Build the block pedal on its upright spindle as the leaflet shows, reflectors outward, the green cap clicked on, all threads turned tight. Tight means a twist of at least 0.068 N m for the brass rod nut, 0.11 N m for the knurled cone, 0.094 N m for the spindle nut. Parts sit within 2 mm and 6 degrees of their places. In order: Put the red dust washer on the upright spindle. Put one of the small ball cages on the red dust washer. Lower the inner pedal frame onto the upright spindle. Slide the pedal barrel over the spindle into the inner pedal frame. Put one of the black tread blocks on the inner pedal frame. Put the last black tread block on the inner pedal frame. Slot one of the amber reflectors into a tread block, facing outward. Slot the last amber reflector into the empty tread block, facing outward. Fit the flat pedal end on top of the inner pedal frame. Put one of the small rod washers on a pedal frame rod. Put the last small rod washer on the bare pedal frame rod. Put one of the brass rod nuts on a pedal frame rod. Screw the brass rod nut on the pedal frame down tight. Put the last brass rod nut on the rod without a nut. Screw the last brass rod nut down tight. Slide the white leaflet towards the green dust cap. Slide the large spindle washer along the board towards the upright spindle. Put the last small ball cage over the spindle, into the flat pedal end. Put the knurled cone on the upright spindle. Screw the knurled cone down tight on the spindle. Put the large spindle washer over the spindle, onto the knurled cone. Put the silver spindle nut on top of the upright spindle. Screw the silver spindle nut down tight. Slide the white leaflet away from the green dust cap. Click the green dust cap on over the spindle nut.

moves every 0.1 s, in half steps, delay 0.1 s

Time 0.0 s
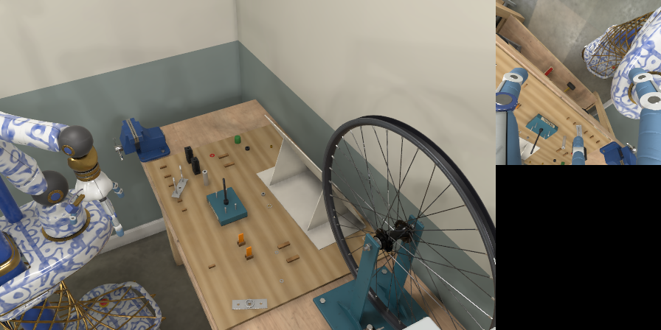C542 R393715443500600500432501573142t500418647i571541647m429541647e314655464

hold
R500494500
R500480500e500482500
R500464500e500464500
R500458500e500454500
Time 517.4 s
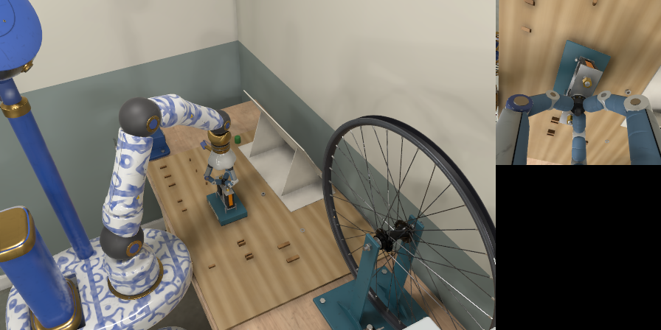C542 R466754512500600500599500517014t500484632i513508631m489508632e428647456

R498496504500608500500
R498496504500610500500
R498496504501610498500
R499496502501608498500
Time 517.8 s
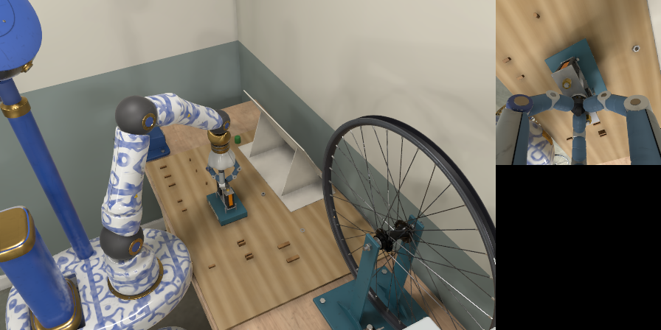C542 R466754512500600500575500434014t500485632i513509632m489508633e425647458

R501496503500608500500
R501496503500610500500
R501496503499602497500
R501496503499564497500
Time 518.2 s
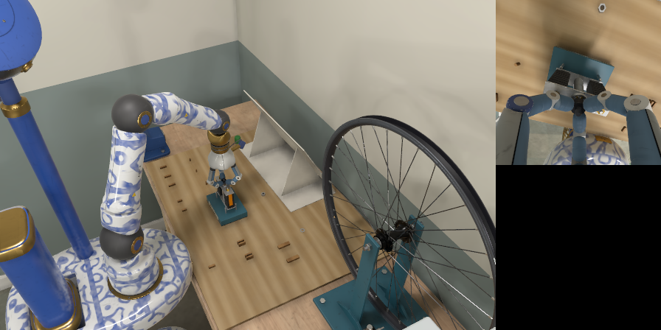C542 R466754512499600500515500401014t500485632i513509632m489508633e423647460

R501496503500524500500
hold
R502496501500500500500
hold
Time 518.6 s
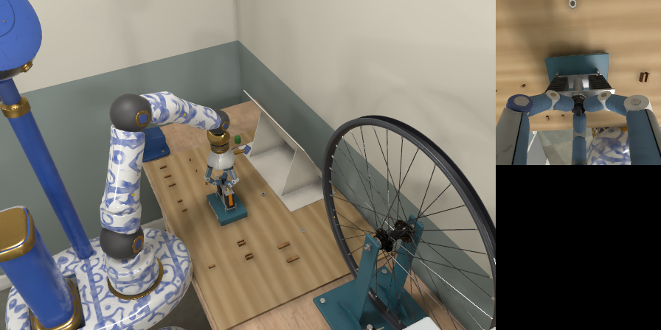C542 R466754512500600500486500401014t500485632i513509632m489508633e422647460

hold
R501496503500496500500t500504497i495496496m505494495
R501494503500486500500t500501499i498499499m502498499
R502494501500450500500t500499500i501500500m499500500
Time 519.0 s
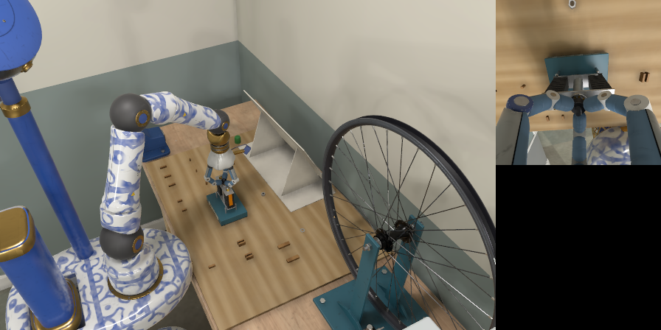C542 R466754512500600500486500401014t500485632i513509632m489508633e422647460

R502494501500412500500t500499500i501500500m499501500
R502498501502392501500t500498500i502500500m499501499
R502500501502388501500t500497500i502501500m498502499
R500500500500390500500t500497500i503502500m498502500
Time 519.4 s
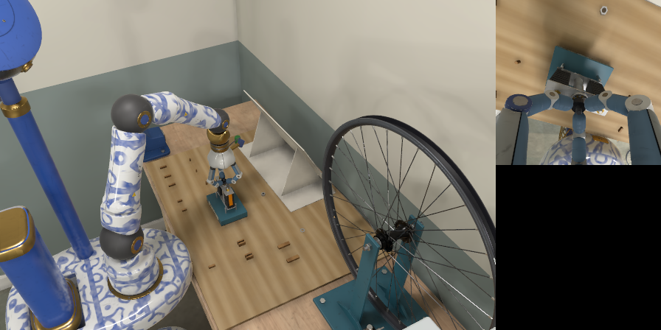C542 R466753513500600500538500408017t500483632i514509632m487509633e424647459

R500500500500390500500i502501500m498502500
R500500500499390502500t500499500m497501500
R500500500499390502500t500499500
R500500500500390500500i501500500
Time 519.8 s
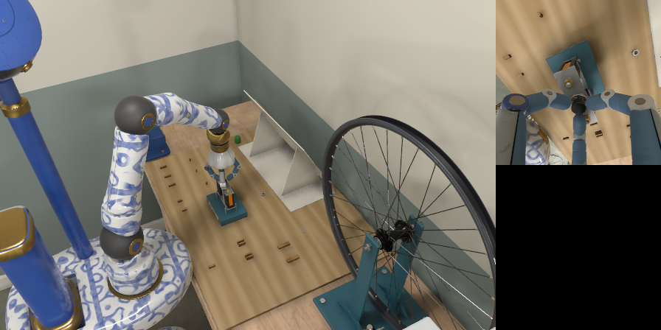C542 R466753513500600500593500464023t500480632i516511632m484511633e426647457

R500500500502392501500m499499500
R500498500501392503500
R500500500499390502500
R500500500500390500500
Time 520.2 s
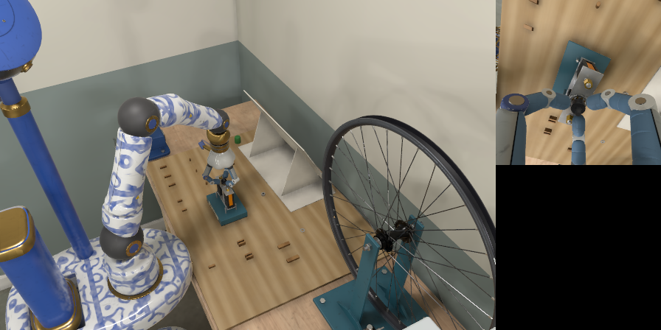C542 R466753513500600500591500541025t500480632i517511632m482510633e428647455

R500500500500390500500
R501500498500390500500
R500500500499392502500
R500500500499390502500
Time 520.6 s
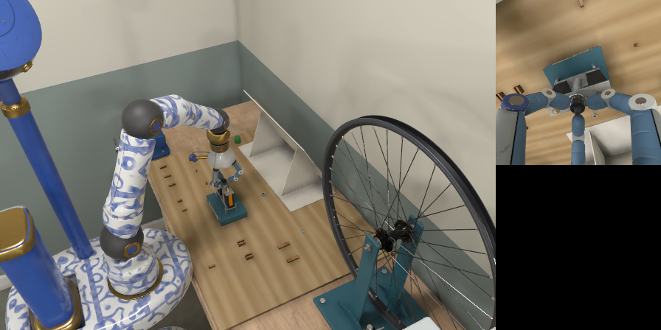C542 R466753513500600500533500594025t500480632i517511632m482510633e431647454

R500500500500390500500
R500500500502390501500
R498498499501390503500
R500498500500390500500
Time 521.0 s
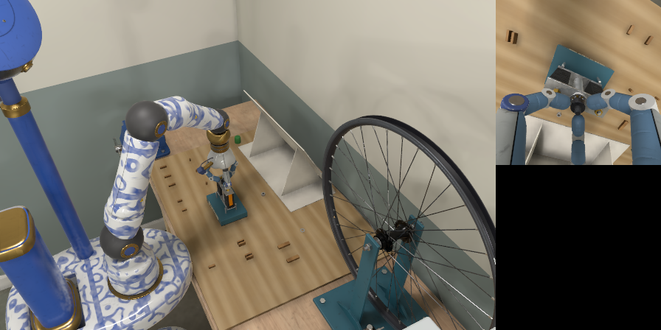C542 R466753513500600500447500585025t500480632i517511632m482510633e434647451

R500500500500392500500
R500500500500390500500
R500500500500390500500
R500500500500390500500
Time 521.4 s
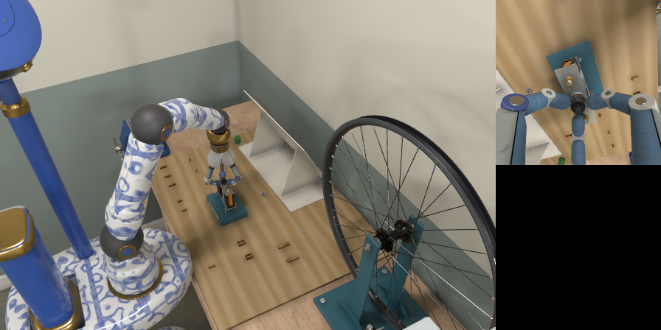C542 R466753513500600500405500530025t500480632i517511632m482510633e437648450

R498500499500398500500
R500500500500436500500
R500500500500476500500
hold
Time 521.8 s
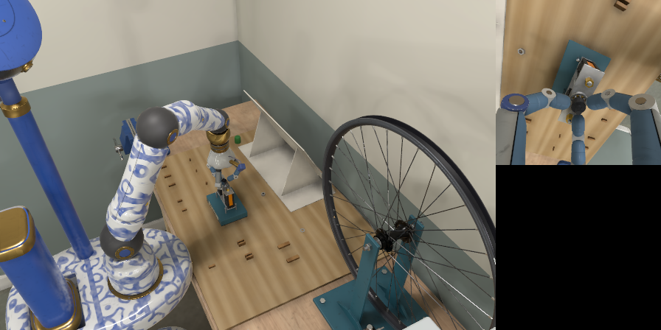C542 R466753513500600500407500463025t500480632i517511632m482510633e440649448

hold
R500500500500504500500t500503501i498498501m503499500
R500502500500506500500t500505501i496497501m505498500
R500502500500508500500t500505500i496497500m505497500
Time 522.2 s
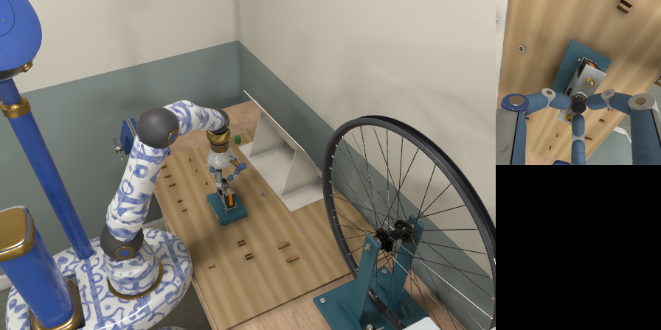C542 R466753513500600500407500464023t500481633i517510633m483510633e440649448

R500500500500514500500t500505500i495497500m505497500
R500500500500548500500t500499499i499500499m505497499
R500500500500586500500t500500499i498499499m501499499
R498500499500606500500t500503497i495497496m504497496
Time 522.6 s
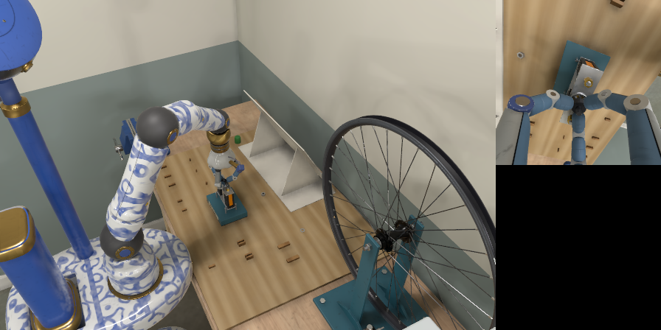C542 R466753513500600500402500480016t500484634i515508634m487508633e439649449

R500498500500608500500t500506496i491495494m506496494
R500498500500608500500t500508496i490495493m508495494
R500498500500610500500t500507496
R498498499500610500500i491496494
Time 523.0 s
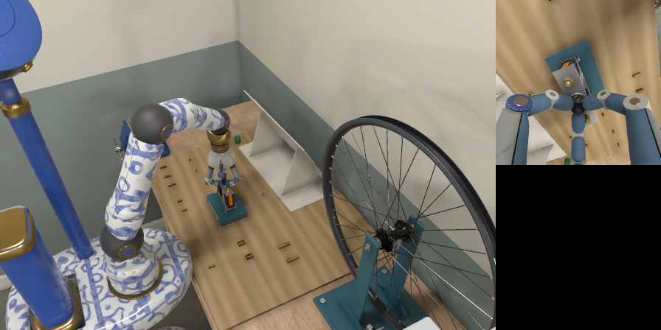C542 R466754513500600500422500562014t500484632i514507632m488507632e435648451

R498498499498610499500
R500498500498608499500
R499498502499608497500
R497498501501608498500
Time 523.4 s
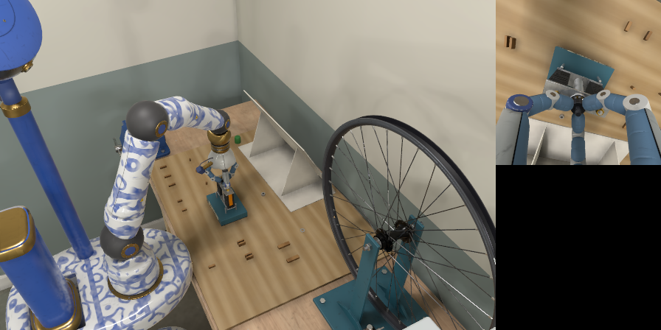C542 R466754513500600500490500599014t500484632i513507632m488507632e432647453

R497498501500610500500
R499498502500610500500
R499498502500610500500
R499498502501608498500
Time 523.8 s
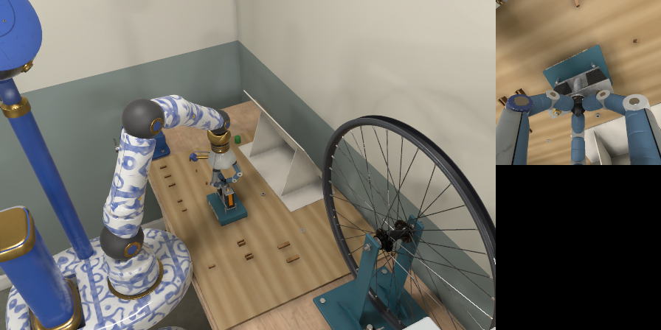C542 R466754513500600500557500582014t500484632i513507632m487507632e430647455

R499498502500608500500
R499496502500610500500
R499498502498610499500
R499498502499608497500
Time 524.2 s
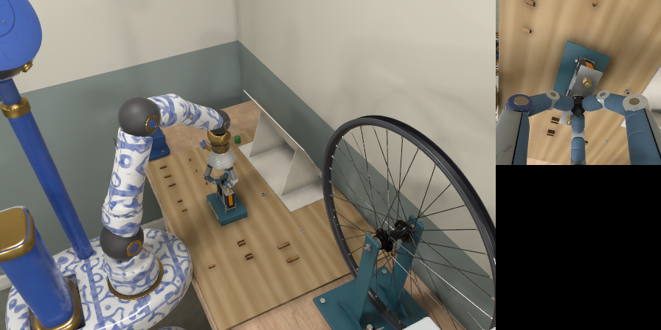C542 R466754513500600500599500517014t500484632i513507632m487507632e428647456

R499496502501608498500
R500496500500610500500
R500498500500610500500i492496495m509494493
R500498500500610500500
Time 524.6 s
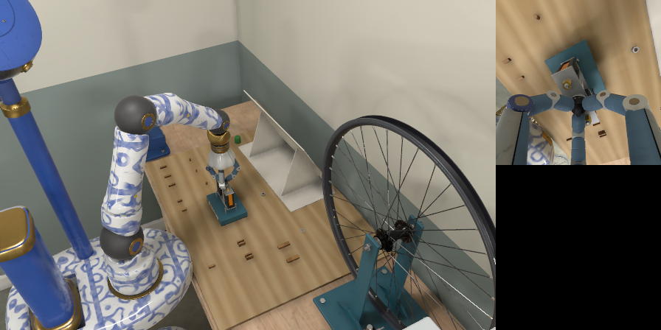C542 R466754513499600500575500434014t500485632i513507632m487508633e425647459

R500498500499608497500
R499498502498608499500
R499498502500602500500
R500498500500566500500
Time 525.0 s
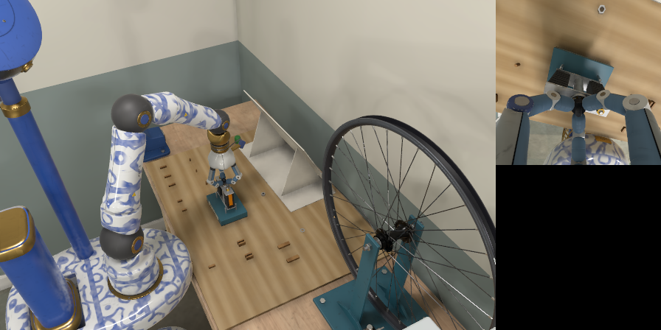C542 R466754513500600500506500400014t500485632i513507633m487508633e422647460

hold
hold
hold
hold
Rt500503499i494498496m506494495
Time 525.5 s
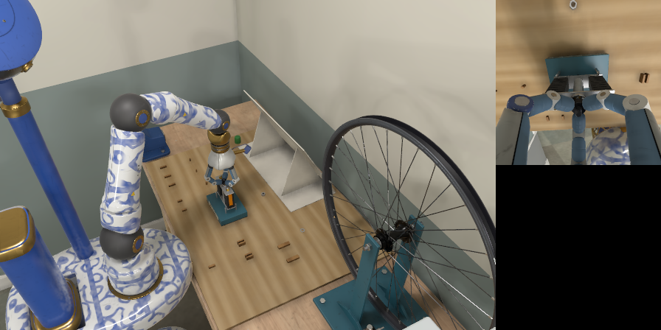C542 R466754513500600500486500401014t500485632i513507633m488508632e422647461

R500496500
hold
Rt500503498
hold
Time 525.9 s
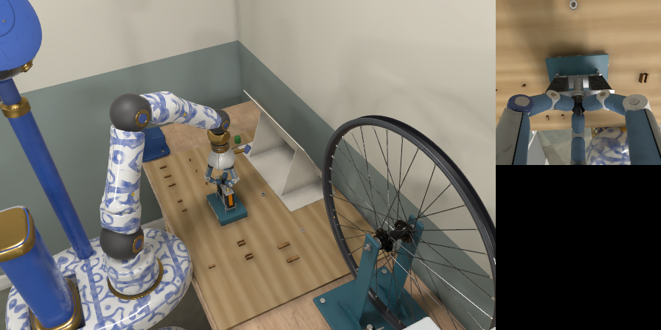C542 R466753513500600500486500401014t500485633i513507632m487507632e422647460

hold
R499498502500498500500t500502499i497499498m503498498
R499496502500488500500t500500501i500500501m501500500
R500496500500452500500t500499500i501500500m499500500
R500498500500414500500t500498500i502501500m498501500
R500500500500394500500t500497500m498502500
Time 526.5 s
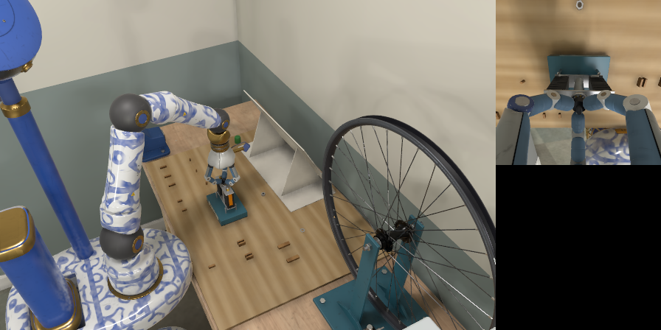C542 R466753513500600500502500400015t500485633i514508633m487507633e422647460

R500500500500390500500t500496500i503502500m497502500
R500500500500390500500t500496500i503502500m496503500
R500500500500392500500m497502500
R500500500501390503500
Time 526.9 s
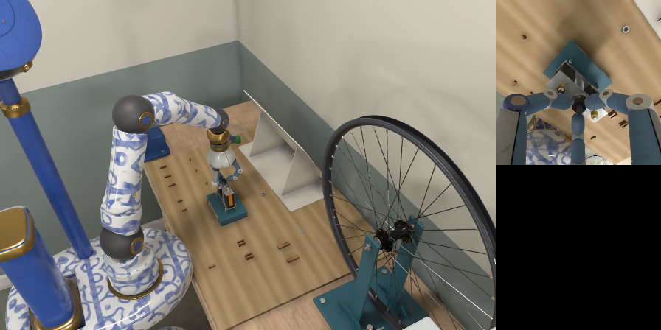C542 R466753513501600500578499438023t500480633i517510633m483509632e425647458

R500500500499390502500
R501500498500390500500
R500500500500390500500
R500498500499392502500
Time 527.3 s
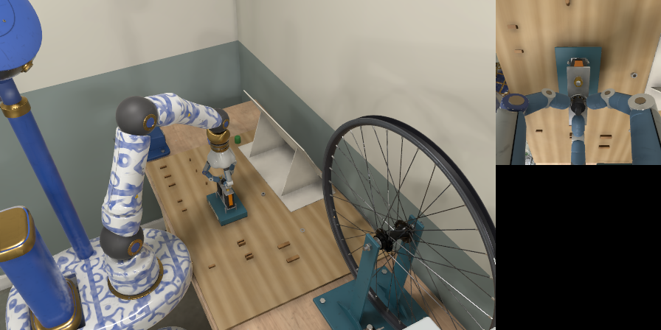C542 R466753513501600500599499513025t500479633i518510633m482510633e427647456

R500500500499392502500
R500500500501390503500
R500500500501390503500
R500500500500390500500
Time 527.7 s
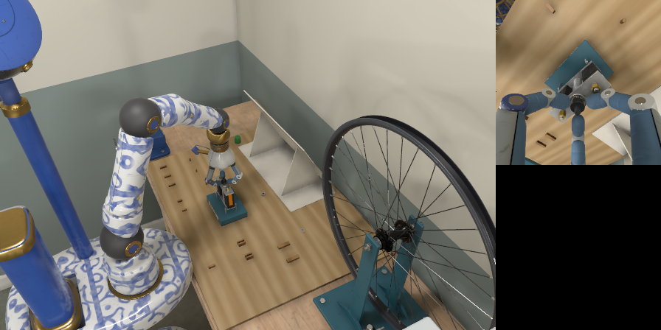C542 R466753513500600500560500580025t500479633i518510633m482510633e430647454

R500500500500390500500
R500500500500390500500
R501500498500392500500
R501500498500392500500
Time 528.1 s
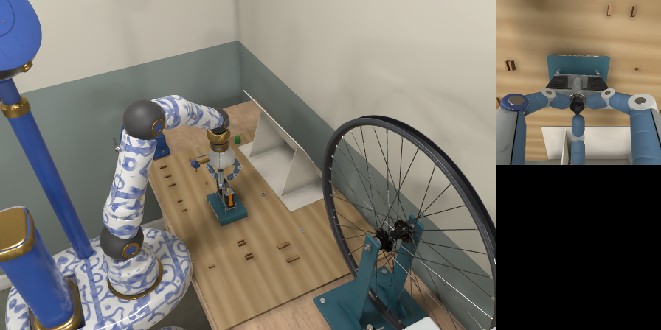C542 R466753513500600500494500600025t500479633i518510633m482510633e432647453

R500500500499390502500
R500500500499390502500
R500500500500390500500
R498498499502390501500
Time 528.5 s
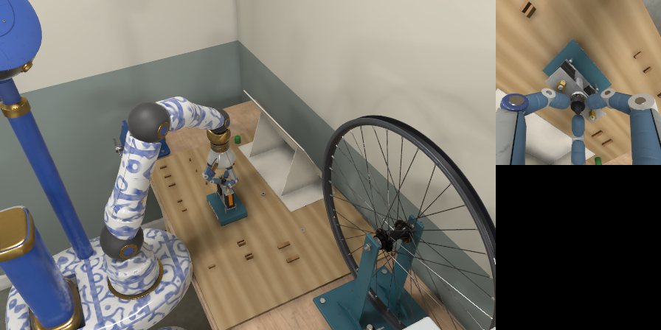C542 R466753513500600500424500565025t500479633i518510633m482510633e435648451

R498498499502392501500
R500500500500392500500
R500500500500398500500
R500500500500434500500
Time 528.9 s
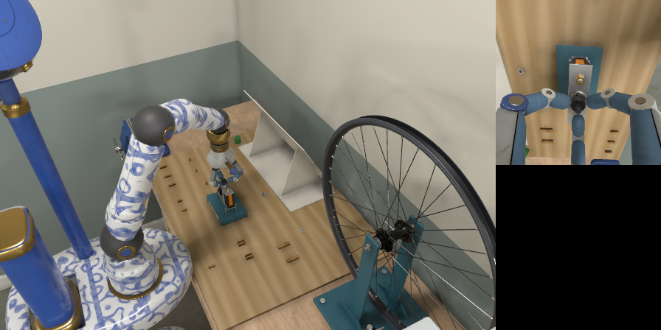C542 R466753513500600500402500481025t500479633i518510633m482510633e439648448

hold
hold
hold
R500500500500500500500
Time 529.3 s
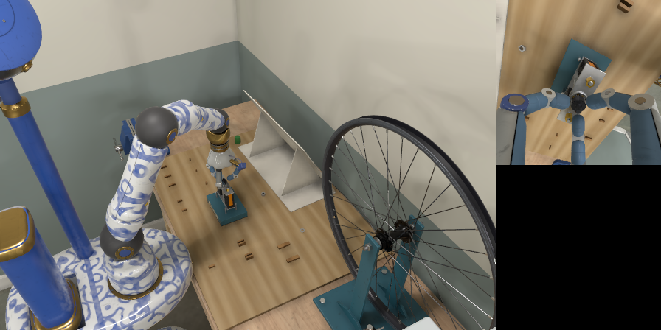C542 R466753513500600500407500463025t500479633i518510633m482510633e439649448

Rt500504500i497498500m503499500
R500502500500502500500t500506500i495497500m504498500
R500502500500506500500m504498500
R500502500500508500500t500505500i495497500m504497500
R500500500500514500500t500499500i500500499m504497500
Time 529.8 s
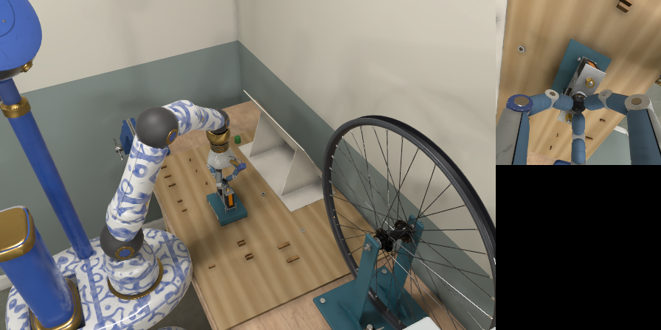C542 R466753513500600500406500465017t500484633i514508633m485508633e440649448

R500500500500548500500i500500499m504497500
R500502500500586500500t500501499i497498498m502499499
R500500500500606500500t500505497i493496496m504498496
R501500498500610500500t500508496i490495495m507496494
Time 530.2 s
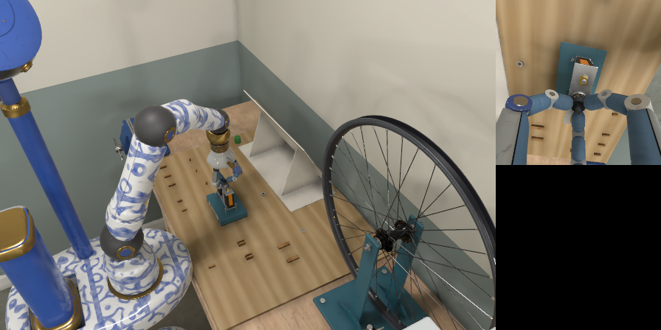C542 R466753513500600500400500508015t500483633i514508633m488507633e437648450

R501500498500610500500t500508495i490495494m508495494
R500500500498608499500
R498500499498608499500
R498500499500610500500
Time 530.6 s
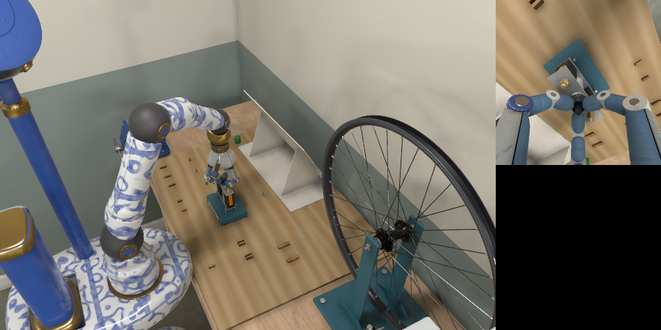C542 R466753513500600500436500577013t500485633i513508632m488507632e434647452

R498500499500610500500i492494495
R498500499500610500500
R498500499500608500500
R497500501500608500500
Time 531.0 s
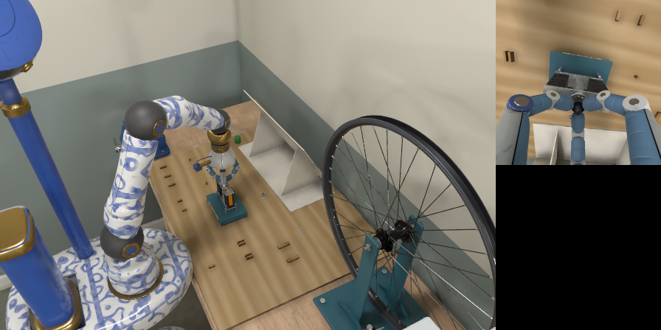C542 R466753513500600500510500599013t500485633i513508632m488507632e431647454

R497500501498608499500
R497500501498610499500
R497500501501610498500
R497498501501610498500
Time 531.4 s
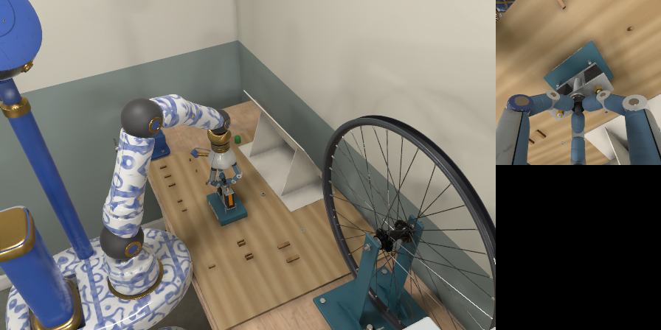C542 R466753513500600500572501570013t500485633i513508632m488507632e429647455

R499498502500608500500
R498500504500608500500
R499500502501610498500
R499498502499610497500
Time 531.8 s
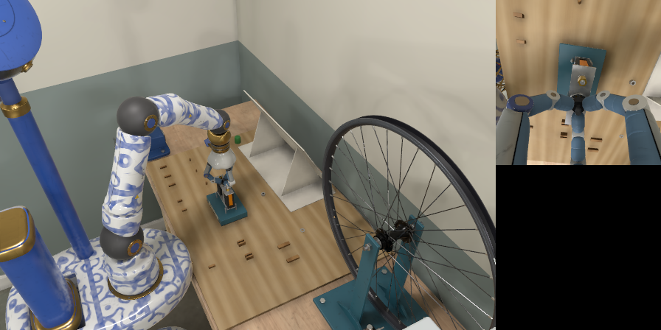C542 R466753512500600500600500498013t500485633i513508633m488507632e427647457

R498498504498608499500
R501498503500608500500
R501498503501610498500
R501498503501610498500
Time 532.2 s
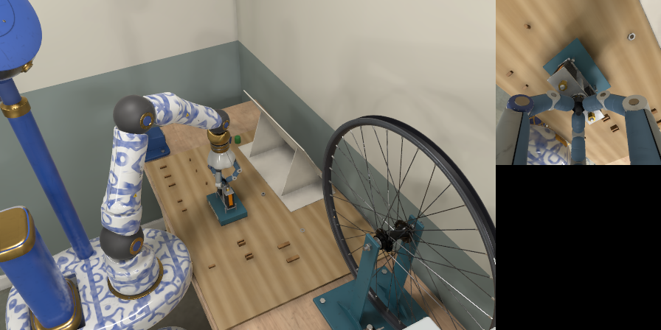C542 R466753512500600500561500420013t500485633i513508633m488507633e424647459

R501498503500610500500i493493494m508494493
R501498503500602500500
R501498503501564498500
R502498501501524498500
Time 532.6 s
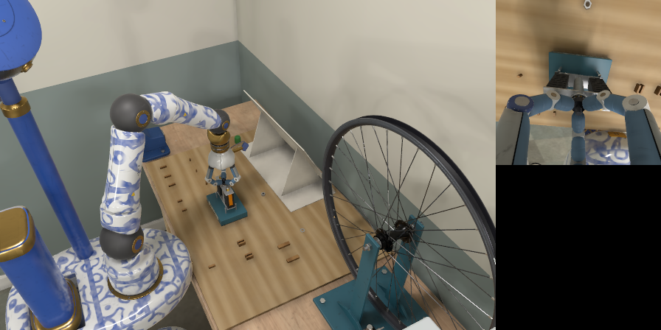C542 R466753513500600500490500400013t500485633i513508633m488507632e422647460

hold
hold
R502498501500496500500t500505497i494494496m506496495
R502496501500486500500t500502499i498498499m502498499
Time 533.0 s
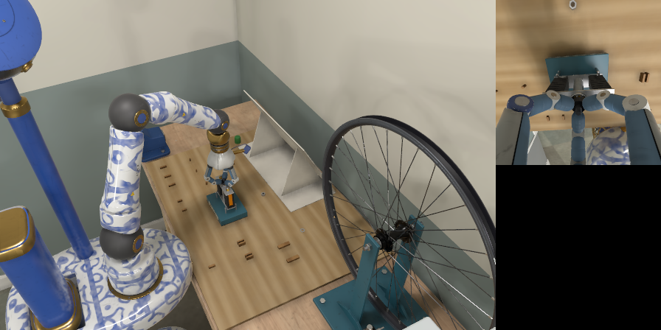C542 R466753513500600500485500401013t500485633i513507633m488507632e421647460

R502496501500450500500t500499500i501500500m499500500
R502498501500412500500t500498500i501501500m499501500
R502500501500394500500t500497500i502501500m499502500
R501500503500390500500t500497500i503501500m498502500
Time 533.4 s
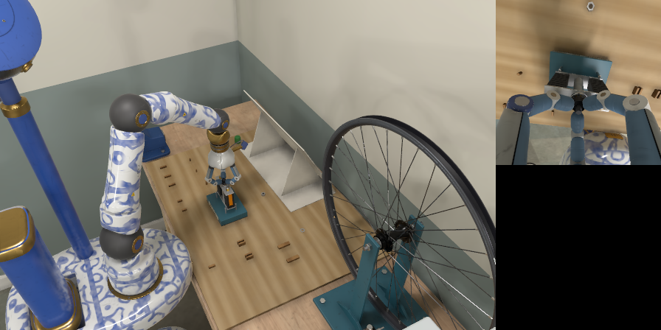C542 R466753513500600500519500402015t500484633i513508633m486506633e422647459

R500500500500390500500t500496500i505502500m496503500
R500500500499390502500i503502500m495503500
R500500500499390502500m497502500
R500500500500390500500m499501500
